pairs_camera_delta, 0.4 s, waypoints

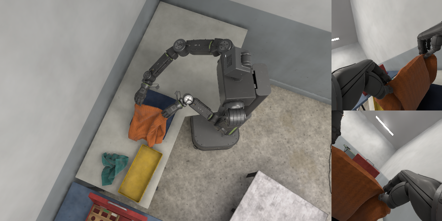R -178 -42 1882, -27 80 54, -33 45 -83, 0, tips 17 29 103, 19 42 106, 3 38 106, -11 38 102, -23 39 92. L -20 21 1858, -59 42 69, 58 -37 72, 2, tips 9 -26 104, 18 -40 105, 3 -41 107, -11 -41 103, -23 -39 92. Base. Camera 2825, -3 -28 -96

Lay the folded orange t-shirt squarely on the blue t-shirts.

R: position x=+3 y=-5 z=+8 rotation rx=+0.6 ry=+0.1 rz=-0.1 thumb thumb_x=+1 thumb_y=+37 thumb_z=-22 index index_x=-5 index_y=-26 index_z=-15 middle middle_x=+2 middle_y=-12 middle_z=-8 ring ring_x=+0 ring_y=+0 ring_z=+0 little little_x=+0 little_y=+0 little_z=+0 | L: position x=+4 y=-5 z=+8 rotation rx=+0.5 ry=+0.5 rz=+0.0 grip=-1 thumb thumb_x=+9 thumb_y=-40 thumb_z=-23 index index_x=-4 index_y=+24 index_z=-14 middle middle_x=+2 middle_y=+14 middle_z=-9 ring ring_x=+1 ring_y=+3 ring_z=-1 little little_x=+0 little_y=+0 little_z=+0 | base forward=+0 left=+0 turn_left=+0.1
